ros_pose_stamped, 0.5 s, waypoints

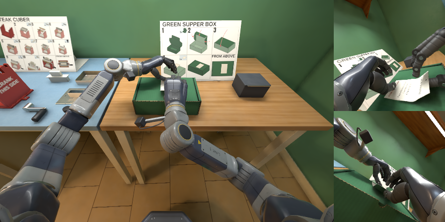R 541 -12 969, 85 -1 -53, 53 -1 85, 15, tips 15 32 124, 21 62 125, 4 62 125, -12 62 121, -28 65 109. L 639 -20 971, 12 -73 -67, -41 58 -70, 29, tips 15 -25 125, 21 -69 125, 4 -69 125, -13 -69 121, -27 -72 109. Base. Head 0 45. Camera 115 0 1272, 70 0 -71, 0 -100 0
right_pose: {position: {x: 0.5412, y: -0.0122, z: 0.9687}, orientation: {x: 0.622, y: 0.616, z: 0.341, w: 0.344}}
right_gripper: {position: 0.0149}
right_thumb: {thumb_x: 0.0153, thumb_y: 0.0320, thumb_z: 0.1244}
right_index: {index_x: 0.0212, index_y: 0.0617, index_z: 0.1250}
right_middle: {middle_x: 0.0042, middle_y: 0.0620, middle_z: 0.1248}
right_ring: {ring_x: -0.0122, ring_y: 0.0624, ring_z: 0.1212}
right_little: {little_x: -0.0276, little_y: 0.0650, little_z: 0.1092}
left_pose: {position: {x: 0.6395, y: -0.0196, z: 0.9710}, orientation: {x: 0.217, y: -0.888, z: 0.405, w: 0.031}}
left_gripper: {position: 0.0294}
left_thumb: {thumb_x: 0.0149, thumb_y: -0.0245, thumb_z: 0.1245}
left_index: {index_x: 0.0209, index_y: -0.0689, index_z: 0.1250}
left_middle: {middle_x: 0.0042, middle_y: -0.0690, middle_z: 0.1251}
left_ring: {ring_x: -0.0128, ring_y: -0.0695, ring_z: 0.1214}
left_little: {little_x: -0.0274, little_y: -0.0716, little_z: 0.1095}
base: {forward: 0.0000, left: 0.0000, turn_left: 0.000}
head: {pan: -0.001, tilt: 0.785}

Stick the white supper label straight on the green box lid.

right_pose: {position: {x: 0.5413, y: -0.0123, z: 0.9684}, orientation: {x: 0.621, y: 0.616, z: 0.341, w: 0.344}}
right_gripper: {position: 0.0159}
right_thumb: {thumb_x: 0.0143, thumb_y: 0.0316, thumb_z: 0.1245}
right_index: {index_x: 0.0211, index_y: 0.0618, index_z: 0.1250}
right_middle: {middle_x: 0.0043, middle_y: 0.0621, middle_z: 0.1248}
right_ring: {ring_x: -0.0122, ring_y: 0.0623, ring_z: 0.1212}
right_little: {little_x: -0.0277, little_y: 0.0651, little_z: 0.1092}
left_pose: {position: {x: 0.6300, y: -0.0203, z: 0.9638}, orientation: {x: 0.218, y: -0.887, z: 0.405, w: 0.030}}
left_gripper: {position: 0.0301}
left_thumb: {thumb_x: 0.0146, thumb_y: -0.0236, thumb_z: 0.1239}
left_middle: {middle_x: 0.0042, middle_y: -0.0691, middle_z: 0.1251}
left_ring: {ring_x: -0.0128, ring_y: -0.0695, ring_z: 0.1213}
left_little: {little_x: -0.0274, little_y: -0.0718, little_z: 0.1095}
base: {forward: 0.0000, left: -0.0002, turn_left: 0.000}
